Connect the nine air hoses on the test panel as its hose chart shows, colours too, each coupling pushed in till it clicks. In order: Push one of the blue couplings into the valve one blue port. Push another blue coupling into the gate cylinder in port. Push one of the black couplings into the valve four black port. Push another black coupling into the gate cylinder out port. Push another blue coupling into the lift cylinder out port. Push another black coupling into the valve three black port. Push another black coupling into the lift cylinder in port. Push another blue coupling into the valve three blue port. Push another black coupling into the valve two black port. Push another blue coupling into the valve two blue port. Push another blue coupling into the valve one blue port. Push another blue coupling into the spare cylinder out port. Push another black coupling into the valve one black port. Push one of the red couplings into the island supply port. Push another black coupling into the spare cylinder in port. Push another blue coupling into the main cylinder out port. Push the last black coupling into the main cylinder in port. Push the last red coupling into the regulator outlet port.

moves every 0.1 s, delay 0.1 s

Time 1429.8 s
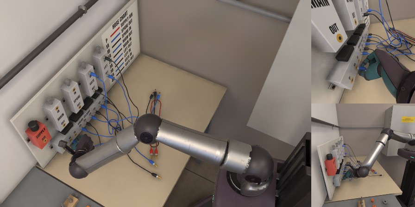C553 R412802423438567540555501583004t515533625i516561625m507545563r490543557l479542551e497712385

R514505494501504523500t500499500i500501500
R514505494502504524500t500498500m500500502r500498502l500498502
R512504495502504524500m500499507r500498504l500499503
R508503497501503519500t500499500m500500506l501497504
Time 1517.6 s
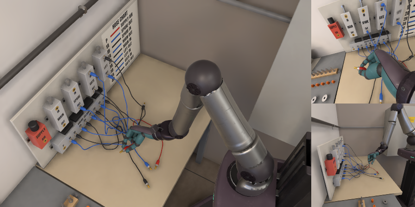C553 R472776403440564452438500579002t513535625i516558626m507545565r490543557l478541552e534660392

hold
hold
hold
hold
hold
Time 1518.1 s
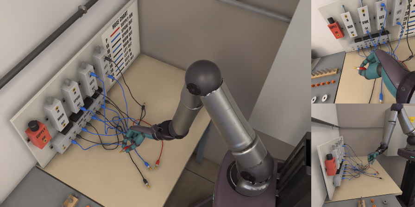C553 R472776403440564452438500579002t513535625i516558626m507545565r490543557l478541552e534660392

hold
hold
hold
hold
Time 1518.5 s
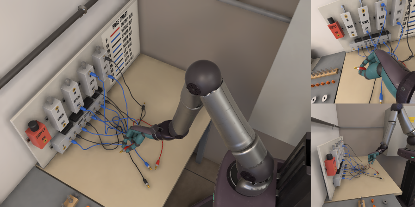C553 R472776403440564452438500579002t513535625i516558626m507545565r490543557l478541552e534660392

hold
hold
hold
hold
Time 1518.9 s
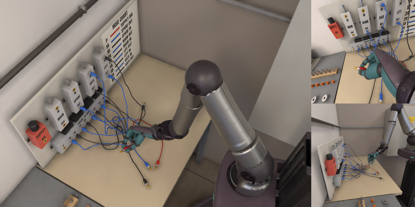C553 R472776403440564452438500579002t513535625i516558626m507545565r490543557l478541552e534660392

hold
hold
hold
hold
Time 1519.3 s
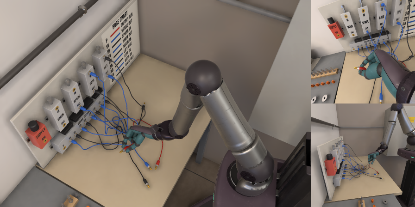C553 R472776403440564452438500579002t513535625i516558626m507545565r490543557l478541552e534660392

hold
hold
R494498498501508500500
R487497496501516500500t503512497i502489497
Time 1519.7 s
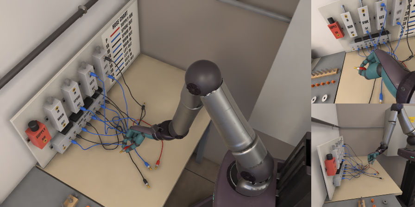C553 R472776403440564452438500579002t513535625i516558626m507545565r490543557l478541552e534660392

R481497493501523500500
R478498492500526499500t503513496i502487496m500500499
R476500493500528499500t502514495i502485495
R474502493500528499500t502516494i502483494r500500499l500501499
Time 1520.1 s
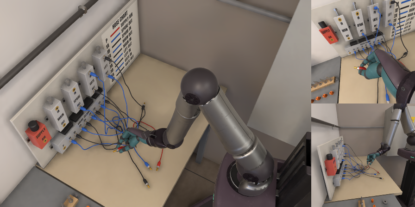C553 R466775402431564468457500590001t514536625i516559627m507545564r490543557l478541552e531659385

R472505494501528498500t503517494i503482493m500500499
R470508494501528497500t503519494i503481493
R466510495501528496500t503520493i503480493
R463513495500528496500
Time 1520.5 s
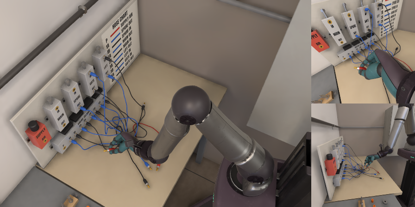C553 R456776401426566489485499599001t514536625i516558626m507545563r490543556l478542551e525661371

R459517497500528495500
R455521498499528495500
R450526501498527494500
R445531505497527493500
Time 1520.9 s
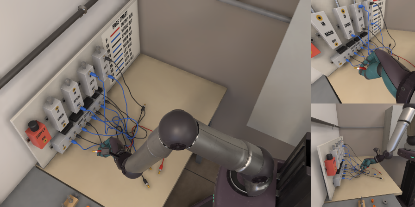C553 R443782401429569511515499599000t514536625i515558627m507545563r490543556l478542551e516668357

R442537510497525492500t503517494i503483493
R442541515496522492500t502512496i502487496
R445540519496518493500t502514495i502486495
R450535521496514494500t503516495i503484495
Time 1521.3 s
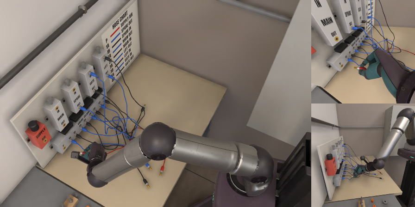C553 R425793404439575527539499592001t514536625i515559627m507545563r490543556l478542551e504685358

R460527520497509496500t503517494i503482493
R470518517498505498500t503519494i503480493
R482510511t503520493
Rt503515495i503485495
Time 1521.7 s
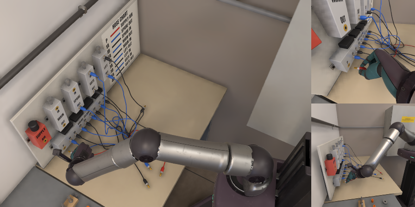C553 R413802410446579530549500587001t514536625i515558627m507545563r490543556l478542551e496704366

Rt502511497i502489497
hold
Ri501488496m500500501r500500501l501500501
Rt502511497
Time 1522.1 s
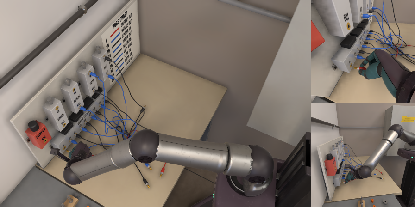C553 R411802411446579530549500587001t514536625i516559627m507545563r490543556l478542551e495707367

hold
R501499501
hold
R501494500501501500500
R500488498502501500500
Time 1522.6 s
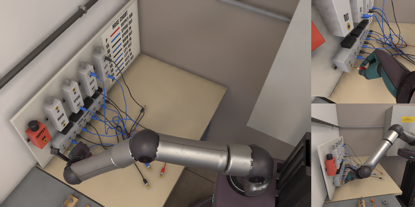C553 R411802411446579530549500587001t513535625i516559627m507545564r490543557l479542552e495707367

R499478496503501501500
R499469495505502501500
R497464494507502501500
R494462495510503502500
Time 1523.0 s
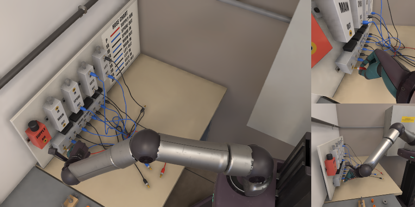C553 R411796410446577534550497587001t514535625i516558627m507545564r490543557l479542552e496705366

R487466497512504502500
R480470500514505503500
R476480504513504502500
R475489508510503502500t502513496l500499500
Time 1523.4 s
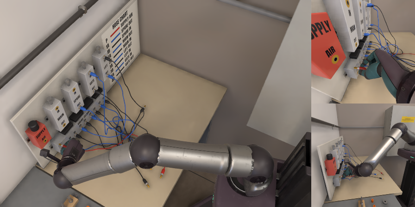C553 R406786409446571545554487584001t513535625i516559627m507545564r490543557l479542552e496705362

R478496508
R483499508t502512497i502489497
R490500506
R496500504
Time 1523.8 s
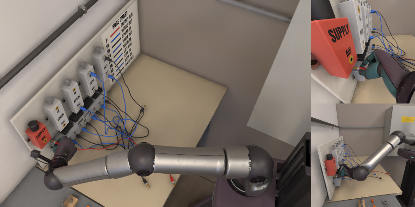C553 R399784412446567551555483581001t513536625i516559627m507545564r490543557l478541552e493718361

hold
hold
hold
hold
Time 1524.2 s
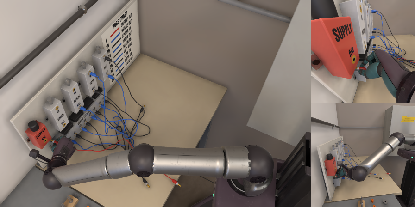C553 R398784412446567551555483581001t514536625i516559627m507545564r490543557l478541552e493720362

hold
hold
R502499501
hold
R502499501
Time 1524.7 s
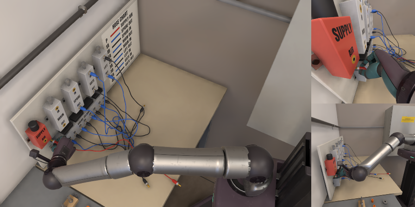C553 R398784412446567551555483581001t514536625i516559627m507545564r490543557l478541552e493720362

hold
hold
hold
hold
hold
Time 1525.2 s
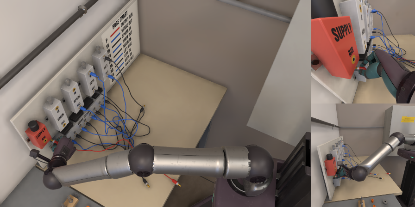C553 R399784412446567551555483581001t514536625i516559627m507545564r490543557l478541552e493720362

R502501500
R502504499t502509497i501490497m500500501r500500501l501500501
R502505499t502508497i501491497m499499502r500499502
R502506500m499499503l501500502
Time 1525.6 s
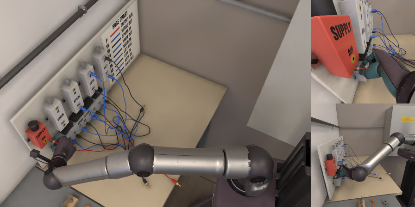C553 R399785412446567551555483581001t514536625i516559627m507545564r490543558l479541552e493720362

R502505500r500499502l500499502
R502504501t502509498m500500502
hold
R502503501
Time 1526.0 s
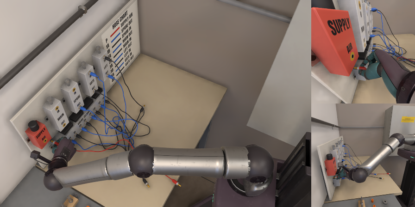C553 R399786412446567551555483581001t515536625i516559627m506544567r490541560l478540554e493722362

Rt500508498i501492498
Rt500507498m500500501r500500501
Rl501500501
hold
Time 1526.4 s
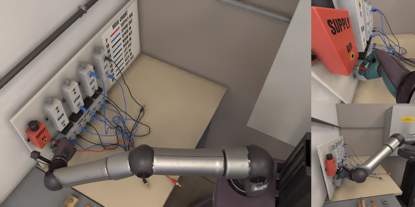C553 R399786412446567551555483581001t515536625i516560627m506544568r490541560l478540555e493722362

Rm500500501r500500501
Rt500506498
Rl500500501
R502503500
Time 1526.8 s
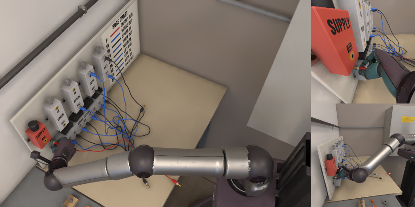C553 R399786412446567551555483581001t515536625i516559627m506544569r490541562l479540556e493722362

R502504500502500498500
R502505500504500497500
R502505500504500497500
hold
hold
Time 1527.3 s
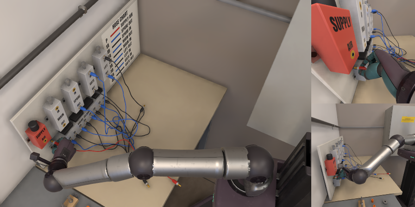C553 R399787412447566553555479581001t515536625i516560627m506544569r490541562l479540556e493725361

hold
hold
R505502499498500500500t498508498i501489497m500500501r500499501
R510500497496500500500t498512496i502485495m500499500r499500500
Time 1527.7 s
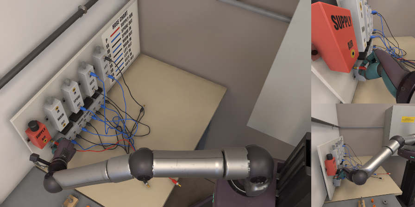C553 R399787412447566554555478581001t515536625i516560627m506544569r490541562l479540556e493726361

R520499492494500501500t499518494i503479492m500500498r499500498l500501498e504460495
R530501487492500502500t500519494i504478492m500500497e507448493
R537508486490500503500t500519493i504479492m500500497r500501497l500501498e508448494
R537516490489500504500m500500497r500501497l500501498
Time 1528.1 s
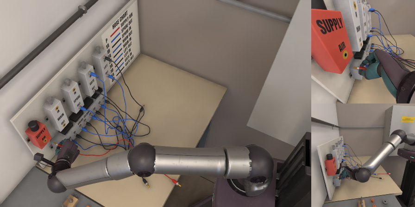C553 R404787409446568550555483582000t513536625i520558627m506544567r490541560l478541555e494716360

R532525496488500504500t504519493i498481492m500500497l500501498
R524532502489500504500t508519494r500501497l500501498
R514533509491500503500t509517495i501484494m500501498
R505531513493500502500t508513497i502489497m500501498l500500498
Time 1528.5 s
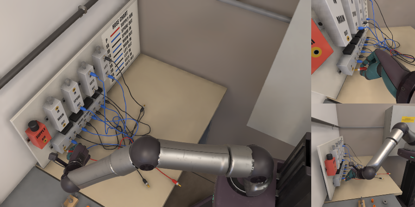C553 R412795407443571542555495583000t510535625i516557626m506544564r490542557l478542552e496705360

R498524513t506512497i502491497m500501499l501499499
R494516511l501499500
R495509507t502512496i502489496m500500501r500500501
Rt501511497
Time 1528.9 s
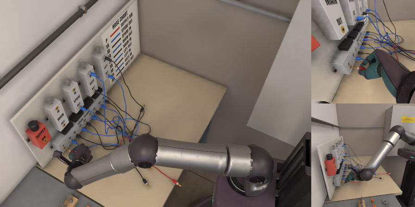C553 R412802411442572538555500584002t515535625i516559627m506545563r490543556l478541551e495709364

hold
hold
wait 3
R500498501
hold
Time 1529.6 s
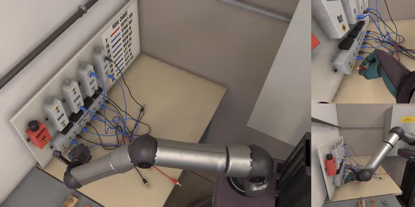C553 R411803411442572538555500584002t514535625i516558626m506545564r490543557l478541551e494711364

hold
hold
hold
hold
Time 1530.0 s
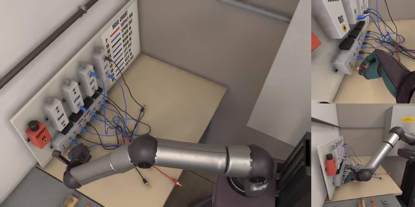C553 R411803411442572538555500584002t514535625i516558626m506545564r490543557l478541551e494711364

hold
R499495501496500495500
R497492503494500490500
R495492504493501489500
R496495504
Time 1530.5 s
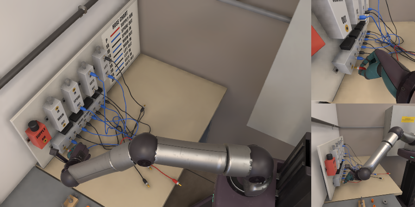C553 R410802412446577536555499584002t514535625i516558626m506545564r490543557l478541551e494711366

hold
hold
R500499501
hold
